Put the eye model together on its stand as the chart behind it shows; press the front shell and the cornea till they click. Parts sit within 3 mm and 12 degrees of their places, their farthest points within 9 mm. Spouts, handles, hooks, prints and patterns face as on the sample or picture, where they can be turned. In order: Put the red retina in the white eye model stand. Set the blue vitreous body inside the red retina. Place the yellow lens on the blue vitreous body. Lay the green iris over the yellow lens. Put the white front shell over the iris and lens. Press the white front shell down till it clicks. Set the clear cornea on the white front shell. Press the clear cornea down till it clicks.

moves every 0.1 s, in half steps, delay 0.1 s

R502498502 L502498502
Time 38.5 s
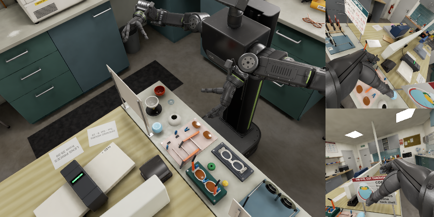C552 R448665480522542412418460460080t513490603i518589604m503590605r489590602l476588586e468708583 L517680392412546510491462592081t513510603i518411604m503411605r489410602l476412586e624663387

B495498500
B483493500
L504498504 B468487500
R509496512 B457483500
B452481500
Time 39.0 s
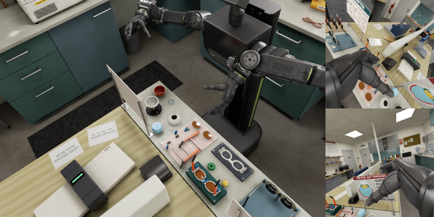C552 R454665490522542412418460460080t513490603i518589604m503590605r489590602l476588586e474708593 L523680401412546510491462592081t513510603i518411604m503411605r489410602l476412586e630663397

B455482500
B465486500
B481493500
hold
hold
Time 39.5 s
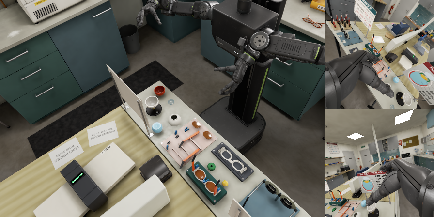C552 R463664505522542412418460460080t513490603i518589604m503590605r489590602l476588586e482708606 L532680416412546510491462592081t513510603i518411604m503411605r489410602l476412586e638662410

hold
L504498502
hold
hold
hold
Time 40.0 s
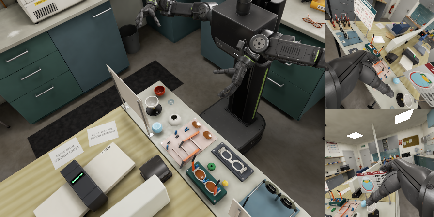C552 R463665504522542412418460460080t513490603i518589604m503590605r489590602l476588586e482708606 L532680415412546510491462592081t513510603i518411604m503411605r489410602l476412586e638663410

hold
hold
Li499500500m500508500r500503501
Li497500500m500529494r500520500l501510505
Li496500500m501546476r501549484l504536503
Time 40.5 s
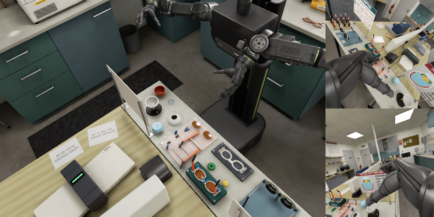C552 R462665504522542412418460460080t513490603i518589604m503590605r489590602l476588586e482708606 L531680415412546510491462592081t513510603i516411604m503423604r489417603l477414587e638663410

Li496500500m502540464r502550462l506553484
Lm502521469r502529458l504541461
Lr501508474l502516463
Lm500502494l500501481
Lm500501495r500500498l500499496
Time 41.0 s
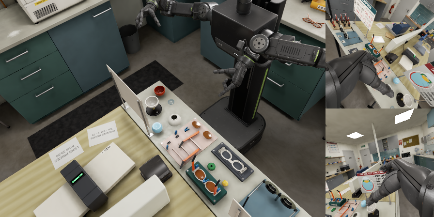C552 R462665504522542412418460460080t513490603i518589604m503590605r489590602l476588586e482708606 L531680415412546510491462592061t513511603i513411604m505463566r491466560l482468552e638663410

Lr500500498l500500498
L502500502506498504500
L502502506522496509500r500500498e508512498
L502506510541494518500r500500498e514524499
L499506516567490529500e522536499
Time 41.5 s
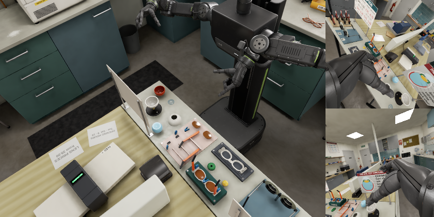C552 R462665504522542412418460460080t513490603i518589604m503590605r489590602l476588586e482708606 L531680415410541513491453588061t513511603i513411604m505464562r491466557l482468550e639664410

L495504524593488538500e524554495
L491496532620484547500r500500499e524568493
L484484541648484552500e518586489
L478468547674484555500e509598484
L474448553700488552500e493612482
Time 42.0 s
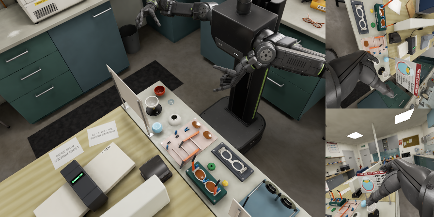C552 R463665504522542412418460460080t513490603i518589604m503590605r489590602l476588586e482708606 L528678422402494517510403523061t513511603i513411604m505464562r491466556l482468550e643678408

L468428553722496547500e469616473
L462412548743510536500
L454402542755526521500e413614462
L442402540764546503500e382600459
L424412541765564483500
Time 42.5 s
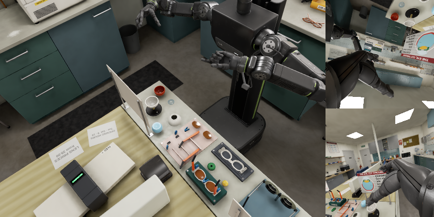C552 R463665503522542412418460460080t513490603i518589604m503590605r489590602l476588586e482708606 L520661430407470480523490403061t513511603i513411604m505464562r491466556l482468550e633700402

L404432552760578465500
L381460569747584444500e319516470
L364492592729582425500e315484480
L355530618708572409500e314450494
L358570634685554396500e326422507
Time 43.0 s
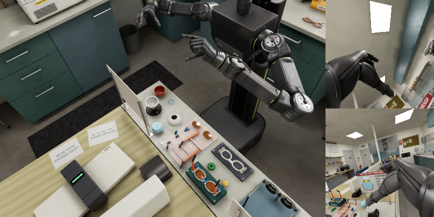C552 R462665503522542412418460460080t513490603i518589604m503590605r489590602l476588586e482708606 L496654445405515526516599500061t513511603i513411604m505464562r491466556l482468550e598703396

L374610639657530386500e341398519
L399640626627504383500e362378534
L428658597599478386500e382372545
L457664560572456397500e404370552
L483656519548440412500e421372561
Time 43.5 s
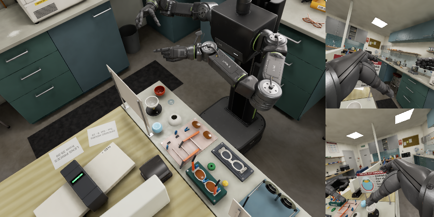C552 R462665504522542412418460460080t513490603i518589604m503590605r489590602l476588586e482708606 L476682469427539557568528568061t513511603i513411604m505464562r491466556l482468550e570681402

L503636486527432429500e439384562
L516608463512432444500e456400556
L522580451504438460500e466418555
L524554453499448474500e476436543
L520532463497462484500e485456531
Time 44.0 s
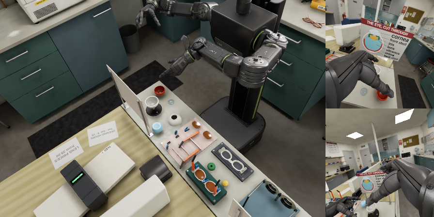C552 R462665504522542412418460460080t513490603i518589604m503590605r489590602l476588586e482708606 L477705463426560531536496593061t513511603i513411604m505464562r491466556l482468550e561662413

L513516479
hold
L504500496498496498500
hold
hold
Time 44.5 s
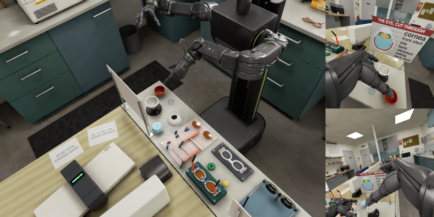C552 R462665504522542412418460460080t513490603i518589604m503590605r489590602l476588586e482708606 L479707460426564523527496596061t513511603i513411604m505464562r491466556l482468550e560659415

hold
hold
hold
L504498500
L506498500
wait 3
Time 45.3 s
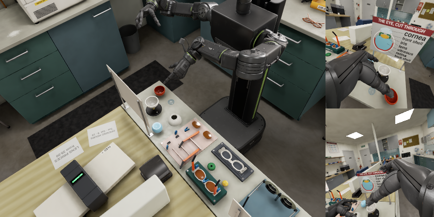C552 R462665504522542412418460460080t513490603i518589604m503590605r489590602l476588586e482708606 L479707460426564523527497596061t513511603i513411604m505464562r491466556l482468550e560659415

L502500498500502500500i500502501
L500510502500504500500t500495501i500506501e498494504
L496526506500508500500i500505501e494500504
L490548512498518500500t500495501i500504501e490516498
L485568513496530500500e488538490
L483584515494538500500t500498500i500501500e489560480
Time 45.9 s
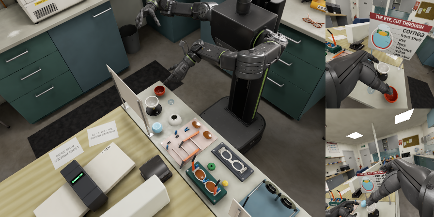C552 R462665504522542412418460460080t513490603i518589604m503590605r489590602l476588586e482708606 L477713461429564528535497594052t513505604i513417605m505464562r491466556l482468550e559661415

L485590515494540500500e493584470
L489586514496534500500e497594468
L492570510498526500500e501594472
L496548506498516500500e503574480
L500528502e502554488
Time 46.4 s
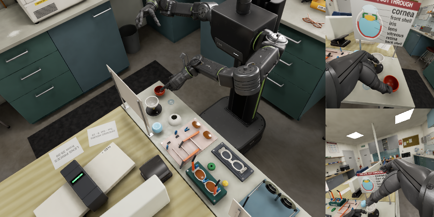C552 R462665504522542412418460460080t513490603i518589604m503590605r489590602l476588586e482708606 L474729464437565541554500584050t513503604i513418605m505464562r491466556l482468550e558677410

Le504536490
hold
Le504518494
hold
hold
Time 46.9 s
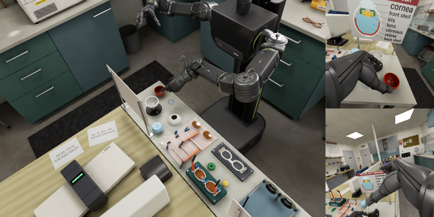C552 R462665504522542412418460460080t513490603i518589604m503590605r489590602l476588586e482708606 L474731464437566542555500583050t513503604i513418605m505464562r491466556l482468550e558683408

hold
hold
L492508508e488522507
L479520515e480542511
L463536526
L453548534
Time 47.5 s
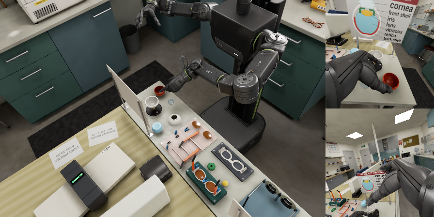C552 R462665504522542412418460460080t513490603i518589604m503590605r489590602l476588586e482708606 L472732466437566542555500583050t513503604i513418605m505464562r491466556l482468550e556687410

L455556532e456562538
L465556527e473568527
L481546515
L494534506
L500520502
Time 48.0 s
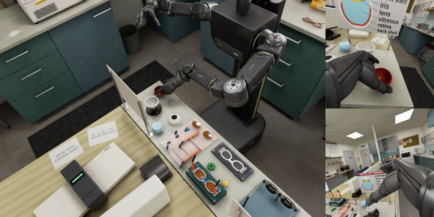C552 R462665504522542412418460460080t513490603i518589604m503590605r489590602l476588586e482708606 L464743471437566542555500583050t513503604i513418605m505464562r491466556l482468550e550699415

hold
hold
Lt500497500i500503500
Lt500491500i500509500
Lt500497500i500502500
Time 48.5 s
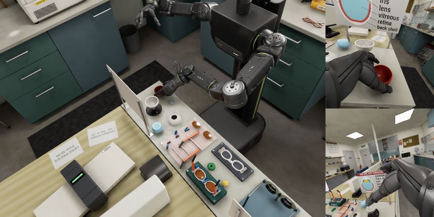C552 R462665504522542412418460460080t513490603i518589604m503590605r489590602l476588586e482708606 L464745471437566542555500583047t513502604i513420605m505464562r491466556l482468550e550700415

Lt500493501i500507501m500500498r500500499l501499499
Lt500496500i500504500m500499500r500499500l501500500
Lr500499500
Lt500501500i500499500m500500501
Lt500497500i500504500m500500499r500500499l500500499
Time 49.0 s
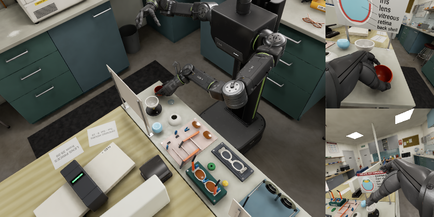C552 R462665504522542412418460460080t513490603i518589604m503590605r489590602l476588586e482708606 L464745471437566542555500583038t513495605i513426605m505463562r492466555l482467550e550700415

Lt500495500i500506500m500500497r500500497l500500498
Lt500493500i500507500
Lt500492500i500507500m500500497l501500498
Li501507500m500500497r500500498l501500498
Lr500500498
Lm500500497r500500498l500500498
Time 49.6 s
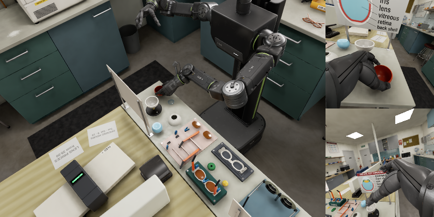C552 R462665504522542412418460460080t513490603i518589604m503590605r489590602l476588586e482708606 L464745471437566542555500583037t513494605i513427605m505463557r492466552l483467547e550700415

hold
L504494500m500500498r500500498
L504486500
L504472498
L502456496500498500500t501492500r500499499l500499499
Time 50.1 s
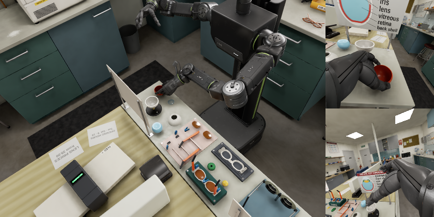C552 R462665504522542412418460460080t513490603i518589604m503590605r489590602l476588586e482708606 L464743471437566542555500583037t512494605i513428605m505463555r492466549l482467545e550699415

L499436488500494500500e502458492
L495414476502490500500e502446494
L488406451500486500500e511444484
L481410427500482500500e521446481
L474432405500482500500e525458481
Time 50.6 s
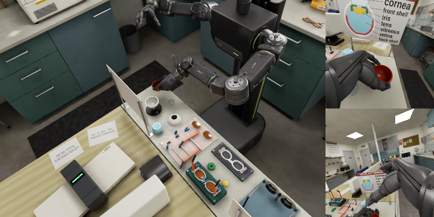C552 R462665504522542412418460460080t513490603i518589604m503590605r489590602l476588586e482708606 L462728464435566537549500587037t513494605i513427605m505463555r492465549l482466544e552690413

L470458393500482502500
L472486399500484502500
L477506417500488502500
L486518443500492500500
L493518468
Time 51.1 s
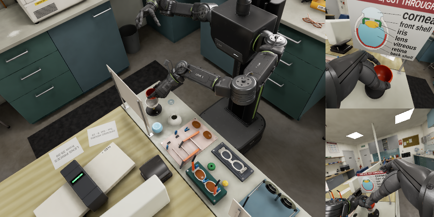C552 R462665504522542412418460460080t513490603i518589604m503590605r489590602l476588586e482707606 L456725446431565531540500591037t513494605i513427605m505463555r492465549l482466544e556688409

L499512486
hold
hold
hold
hold
L502510498
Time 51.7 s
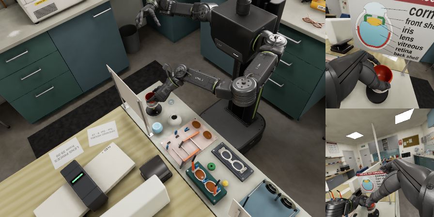C552 R462665504522542412418460460080t513490603i518589604m503590605r489590602l476588586e482707606 L456726444431566530540500592037t513494605i513427605m505463555r492465549l482466544e557689409

L502520498
L502530498
L504530500
L504524500
L504518500
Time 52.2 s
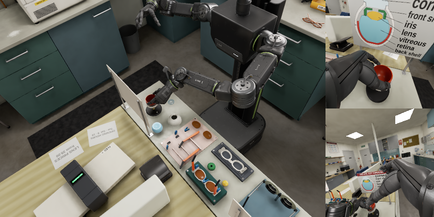C552 R462665504522542412418460460080t513490603i518589604m503590605r489590602l476588586e482707606 L456731444431566530540500592037t513494605i513427605m505463555r492465549l482466544e556693409

L504512500
Lt501494500i500506500l500499500
L502502500t500498500i500502500
Lt500501500i500499500l500501500
Lt500501500i500499500l500501500
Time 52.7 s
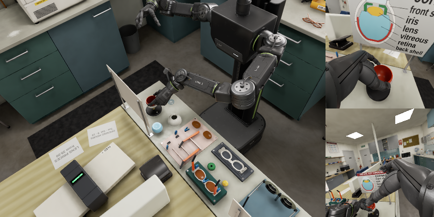C552 R462665504522542412418460460080t513490603i518589604m503590605r489590602l476588586e482707606 L456733444431566530540500592038t513495605i513427605m505463555r492465549l482466544e556694410

Lt500502500i500498500
Lt500503500i500498500
Lt500505500i500494500m500500501r500500501l500500501
Lm500500504r500500503l501501502
Lt500503500m500500505l501501504
